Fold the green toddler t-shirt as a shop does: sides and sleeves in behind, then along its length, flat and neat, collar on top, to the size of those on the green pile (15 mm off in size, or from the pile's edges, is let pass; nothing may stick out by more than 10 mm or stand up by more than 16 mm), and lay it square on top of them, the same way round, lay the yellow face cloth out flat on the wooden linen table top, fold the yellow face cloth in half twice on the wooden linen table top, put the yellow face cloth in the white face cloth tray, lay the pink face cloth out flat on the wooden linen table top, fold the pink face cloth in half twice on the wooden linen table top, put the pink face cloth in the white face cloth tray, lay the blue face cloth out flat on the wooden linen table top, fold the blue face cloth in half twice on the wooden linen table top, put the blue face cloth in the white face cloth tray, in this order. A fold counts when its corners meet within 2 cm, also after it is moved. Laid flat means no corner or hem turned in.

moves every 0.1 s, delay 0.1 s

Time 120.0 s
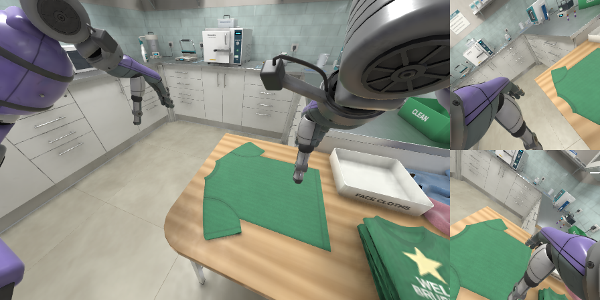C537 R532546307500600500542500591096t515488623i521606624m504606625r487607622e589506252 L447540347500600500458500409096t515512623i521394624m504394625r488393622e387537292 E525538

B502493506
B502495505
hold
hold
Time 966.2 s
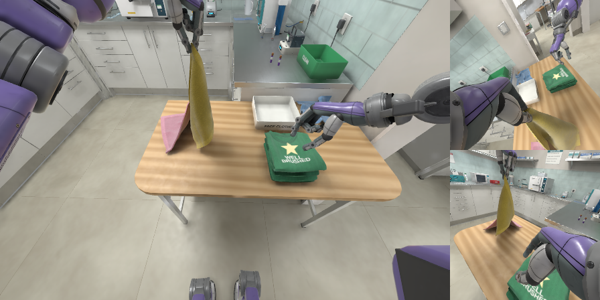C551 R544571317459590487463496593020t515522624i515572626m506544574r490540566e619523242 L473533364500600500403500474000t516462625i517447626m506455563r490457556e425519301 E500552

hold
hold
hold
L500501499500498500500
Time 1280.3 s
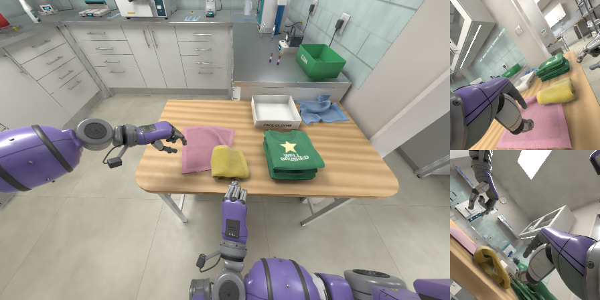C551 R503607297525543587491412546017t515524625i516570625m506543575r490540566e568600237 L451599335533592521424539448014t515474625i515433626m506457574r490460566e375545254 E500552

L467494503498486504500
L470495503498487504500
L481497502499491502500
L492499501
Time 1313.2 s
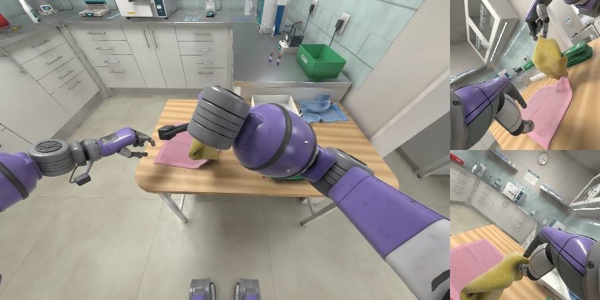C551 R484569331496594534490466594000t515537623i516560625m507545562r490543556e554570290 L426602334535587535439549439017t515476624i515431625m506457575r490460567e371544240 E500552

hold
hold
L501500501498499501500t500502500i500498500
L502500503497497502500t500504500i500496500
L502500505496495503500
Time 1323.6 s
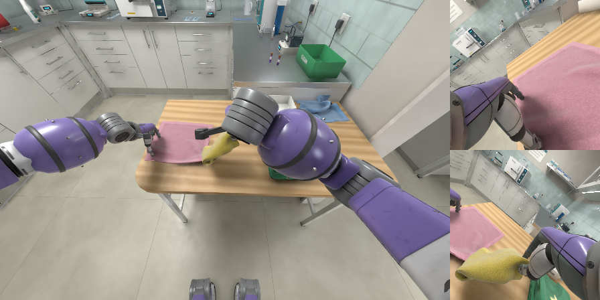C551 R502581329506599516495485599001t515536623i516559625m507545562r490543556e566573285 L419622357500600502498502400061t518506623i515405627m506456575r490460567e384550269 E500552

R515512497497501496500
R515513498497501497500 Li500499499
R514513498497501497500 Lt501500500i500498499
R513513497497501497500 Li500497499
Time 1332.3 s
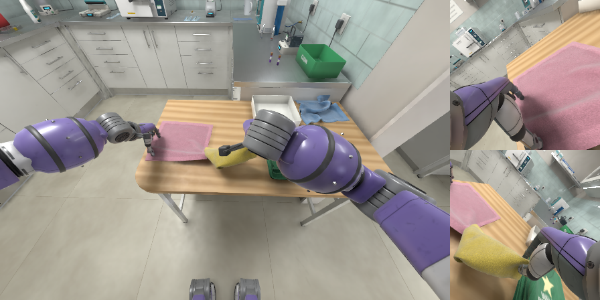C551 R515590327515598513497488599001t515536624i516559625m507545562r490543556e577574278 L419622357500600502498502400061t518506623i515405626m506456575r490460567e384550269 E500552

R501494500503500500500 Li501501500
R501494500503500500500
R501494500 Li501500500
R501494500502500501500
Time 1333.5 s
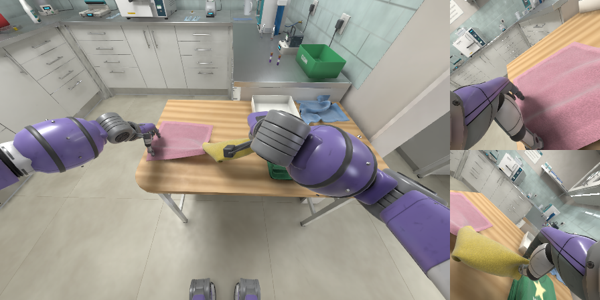C551 R517582327514596523497477597001t515536623i516559625m507545562r490543556e579573278 L419622357501600502499502400061t519507623i516405626m506456575r490460567e384550269 E500552

R504496500502500500500 Li500499500
R505496500
R505496500502500500500
R505496500 Lt498500500
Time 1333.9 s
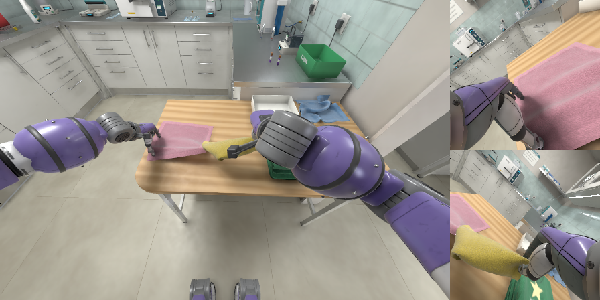C551 R519581327513596526497475597000t515537623i516559625m507545562r490543556e581572277 L419622357501600502499502400062t521507623i515404626m506456575r490460567e384550269 E500552

R505496500502500500500
R505496500 Li500499499
R503497500501500500500 Lt497499500
Li500498499
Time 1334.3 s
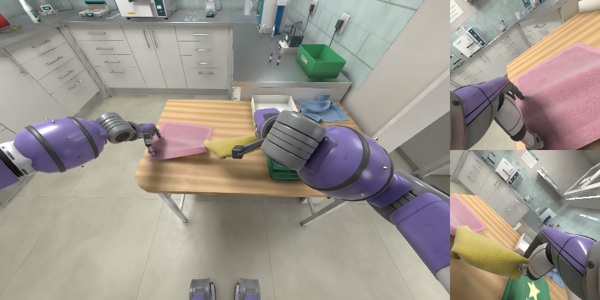C551 R521579327513595528497472596000t515537623i516559625m507545562r490543556e583571276 L419622357501600502499502400062t521507623i515404626m506456575r490460567e384550269 E500552

R501499500 Lt496499500i500499500
Li500500501
Li500502501
hold
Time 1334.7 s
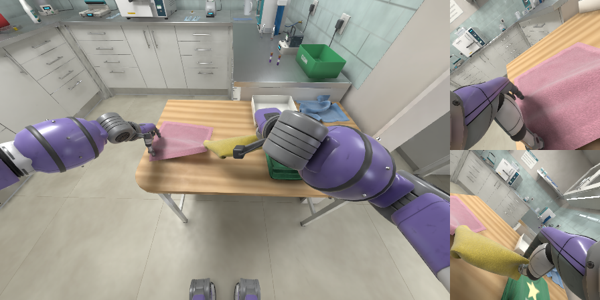C551 R521579326513595528496472596000t515537623i516559625m507545562r490543556e583571276 L419622357501600502499502400062t520507623i515403626m506456575r490460567e385550269 E500552

Lt496500500
hold
Lt496499500i500501500
hold
hold
Lt496499500
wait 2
Lt496499500
hold
Li501502500
Lt495499500
hold
Li500502501
hold
Li500503501
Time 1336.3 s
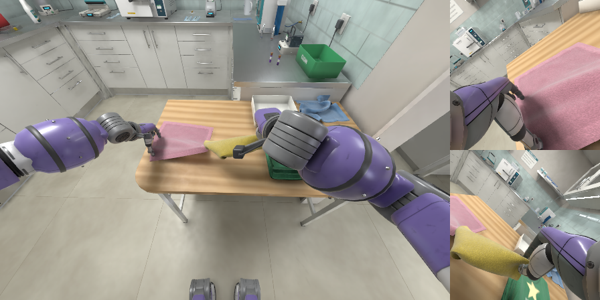C551 R521579326513595528496472596000t515537623i516559625m507545562r490543556e583571276 L419622357501600502499502400062t518507623i516404626m506456575r490460567e385550269 E500552

Lt496499500
hold
hold
Li500501500
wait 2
R500503503499500500500 Li499501500
R501507506498500499500
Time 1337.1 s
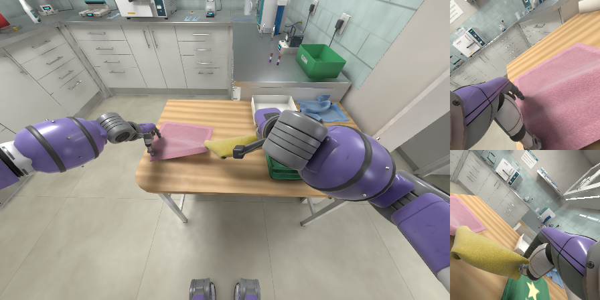C551 R521579327513595528496472596000t515537623i516559625m507545562r490543556e583571276 L419622357501600502499502400061t516507623i516405626m506456575r490460567e385550269 E500552

R501510508497500499500 Lt498499500
R501511508497500499500
R501512508497501498500e500498502
R501513509496501498500
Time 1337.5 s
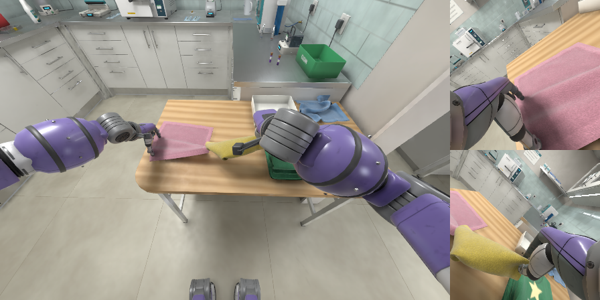C551 R521584330515596524496477597000t515537623i516559625m507545562r490543556e583571276 L419622357501600502498502400061t516507623i515405626m506456575r490460567e384550269 E500552

R501514509496500498500
R500516509496500498500i502487496 Lt499500500
R500518508496500497500
R499519507495501498500 Li500502500
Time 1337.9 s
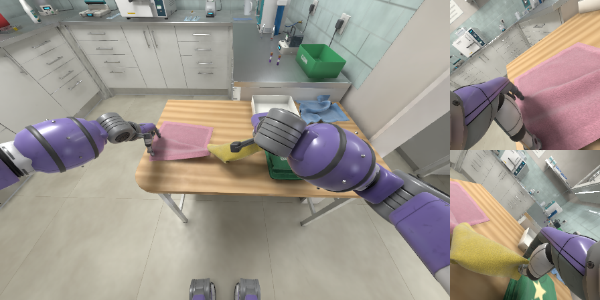C551 R522589333518597519496482598001t515536624i516558625m507545562r490543556e582571276 L419622357501600502498502400061t516507623i515405626m506456575r490460567e384550269 E500552

R500519505495501499500t501513496
R499520504496500499500t501514496
R498522503496499499500
R498523503496500500500i502487495 Li501502501
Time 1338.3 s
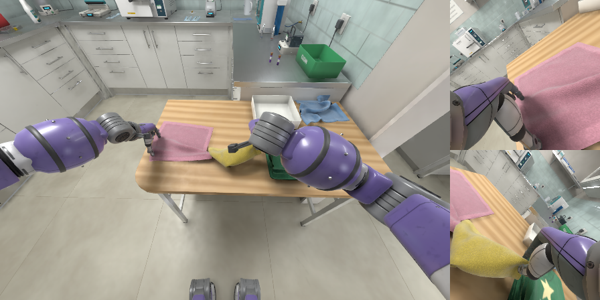C551 R522597335520597512496488599001t515536624i516558625m507545562r490543556e580573276 L419622357501600502498502400061t516507623i515405626m506456575r490460567e384550269 E500552

R498523502496500500500 Lt500499500
R498521502496500500500t501515495 Li501503501
R498518501497500501500
R497516499498501501500e499503498
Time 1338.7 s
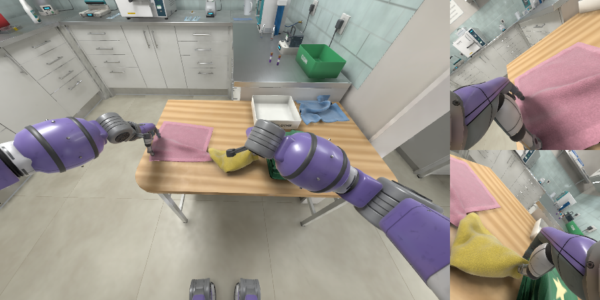C551 R521607335520598506496494600001t515536624i516558625m507545562r490543556e579576275 L419622357501600502499502400060t517506623i516406627m506456575r490460567e384550269 E500552

R497514495498502502500 Li500502500
R496513492498502502500
R495512488498502502500
R495511486499502502500 Lt501500500i500501500
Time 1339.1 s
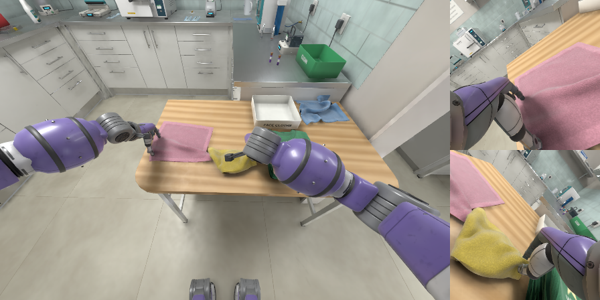C551 R520612333518598503499497600001t515536624i516558625m507545562r490543556e578578273 L419622357501600502498502400060t517506623i516406626m506456575r490460567e384550269 E500552

R495510484499502502500
R495509484498502502500
R495507484 Li499502500
R495506485499501501500 Li499502501
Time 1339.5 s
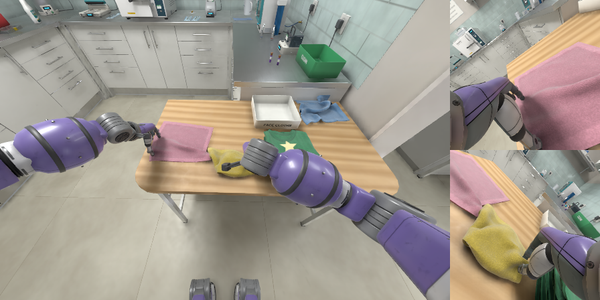C551 R517616326515599501502499600001t515536624i516558625m507545562r490543556e578581270 L419622357500600502498502400061t517506623i516406626m506456575r490460567e384550269 E500552

R496505485499501501500 Lt501500500i499503501
R496504487499501501500
R498502493 Lt502500500i500502500
Li500501500
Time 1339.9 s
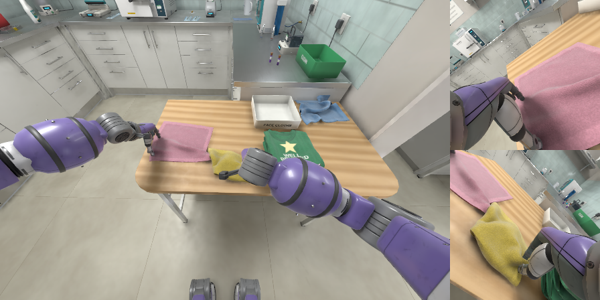C551 R516618321514599500503500600001t515536624i516558625m507545562r490543556e577583267 L419622357500600502498502400060t517507623i515407627m506456575r490460567e384550269 E500552

hold
Li501500500
Li500499500
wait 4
Li500498499
hold
hold
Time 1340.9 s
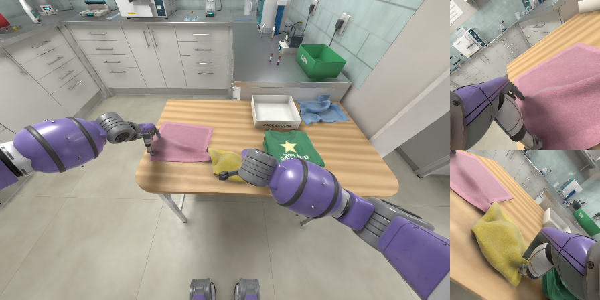C551 R516618320514599500503500600001t515536624i516558625m507545562r490543556e577583267 L419622357500600502498502400061t518507623i515405626m506456575r490460567e384550269 E500552

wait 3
Li500501500
Li500501501
Li500502501
hold
hold
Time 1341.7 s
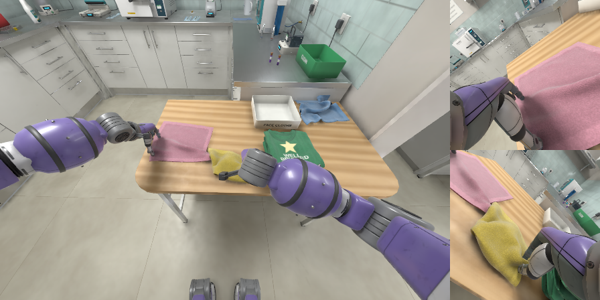C551 R516618320514599500503500600001t515536624i516558625m507545562r490543556e577583267 L419622357500600502498502400061t518507623i515406627m506456575r490460567e384550269 E500552

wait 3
Li501500500
Rt501513495i502489496 Lt500495503i500505502
Rt501511496i502491497 L499500499t500498501i501500500
Rt501510497i501492498 L499498499t500495502i500504501
Rt501508498i501494498m500500502r500499502 L499496500t500500499i500498499
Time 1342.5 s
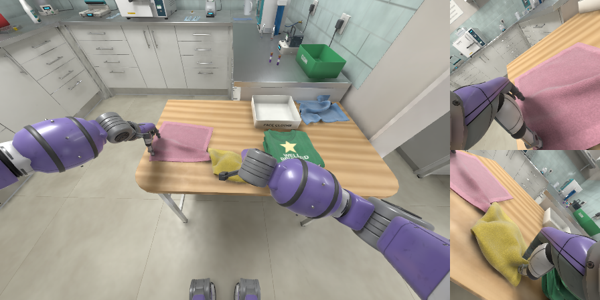C551 R516618320514599500503500600001t515535624i516558625m507545562r490543556e577583267 L419621357500600502498502400059t518505624i516407627m506456575r490460567e384550269 E500552

Rt500502499i500499499m500499504r500498506 L499494500t499499500i499500500
Rt500494500i499507500m499499507r500498506 L500493500t498503500i499494499
Rt500498500i500503501r500499506 L500493500t497501501
Rt500493500i499507501m500500503r500499506 L501493501t498503500i500494499
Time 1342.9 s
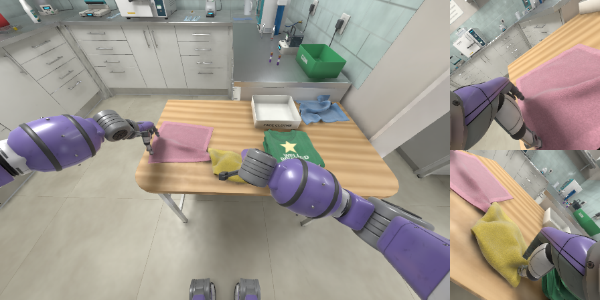C551 R516618320514599500503500600006t515532624i516562625m506544568r490541561e578583267 L418619357500600502498502400061t517506624i515403626m506456575r490460567e384549268 E500552

R500499500t500497500i499502500m500500502 L500493500t498500500i500498499
R500494500t500493500i499506500m500500502r500500502 L501492497501502501500
R500487500t500499500i500500499m500500502 L502490494501504501500t499499500
R499482500t500495500i500505500m500500502e500494509 L503488492502506500500t500498500i500497499m500500499r500500499
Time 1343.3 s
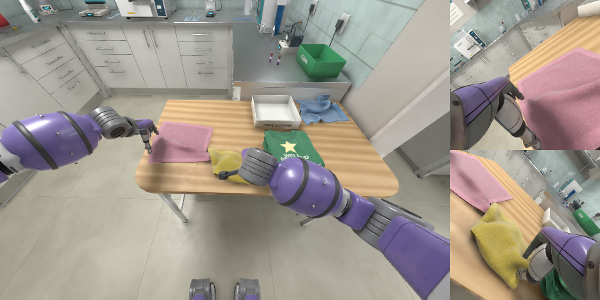C551 R516616320514599500503500600014t515526625i515567626m506544571r490540566e577583267 L419616356500600502497502400061t515506625i515404626m506456575r490460567e383548268 E500552

R499481500t500499500i500501500m500500502 L503488492502506500500t500494501i500501500m500500497r500500498
R500482500t500494500i500507500m500500502 L502489492502505500500t500498500i500498499m499500500r500500499
R500483500t500495500m500500502 L503489493502505500500m500500501
R500488500 L502492495i500495498r500500501
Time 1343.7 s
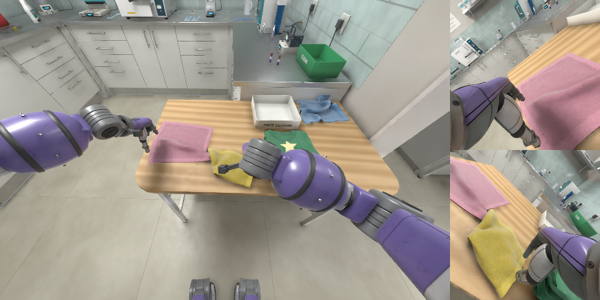C551 R516609320514599500503500600020t515522625i515571625m506544573r490540566e577581270 L420611353500600505489505401056t515502625i515407627m506457573r490460565e380545264 E500552

L501496498501502499500
L500500500i500496498
L500501500500500500500i500496498
Lt500498501i500495499
